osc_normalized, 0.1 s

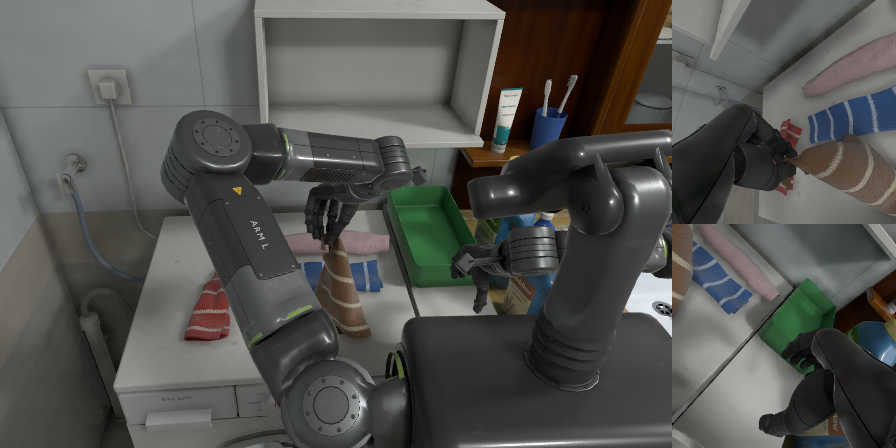R 411 -70 122, 8 2 -100, 98 19 8, 75, tips 15 2 124, 21 92 125, 4 92 125, -13 92 121, -28 94 107. L 478 201 210, -14 26 -95, -88 -47 0, 0, tips 13 -36 125, 22 -51 126, 4 -50 126, -12 -47 122, -28 -49 110. Base. Camera -301 249 786, 81 -7 -58, -6 -100 3

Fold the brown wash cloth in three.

[0.000, 0.000, 0.000, 0.000, 0.000, 0.000, -0.58, 0.000, 0.000, 0.000, 0.000, 0.000, 0.000, 0.000, 0.000, 0.000, 0.000, 0.000, 0.000, 0.000, 0.000, 0.000, 0.034, -0.034, -0.046, 0.000, 0.000, 0.000, 1.00, 0.000, 0.000, 0.000, 0.000, 0.000, 0.000, 0.000, 0.000, 0.000, 0.000, 0.000, 0.000, 0.000, 0.000, 0.000, 0.000, 0.000, 0.000]
